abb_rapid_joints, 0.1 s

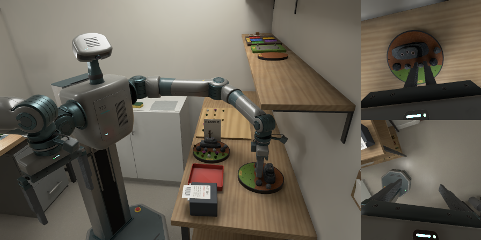R joints -8 120 20 118 -59 85 -146, 433 -444 321, 0 0 -100, 0 -100 0, 128. L joints 89 29 -101 65 95 -79 56, 751 255 48, -1 0 -100, 34 -94 0, 18. Torso joints 716. Base. Camera 975 -660 780, -52 73 -44, 83 55 -6
T_ROB_R: MoveAbsJ [-8.3,119.6,19.7,117.6,-59.5,84.7,-146.4], vmax, fine, tool0;
T_ROB_R: g_MoveTo 128.0;
T_ROB_L: MoveAbsJ [89.4,29.3,-101.4,65.1,94.5,-79.3,55.6], vmax, fine, tool0;
T_ROB_L: g_MoveTo 18.3;
Set_torso [715.7];
Set_base [0.0,0.0,0.0];

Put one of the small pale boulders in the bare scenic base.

T_ROB_L: MoveAbsJ [89.4,29.2,-101.3,65.0,94.5,-79.4,62.0], vmax, fine, tool0;
T_ROB_L: g_MoveTo 14.9;
Set_base [0.0,-0.1,0.0];
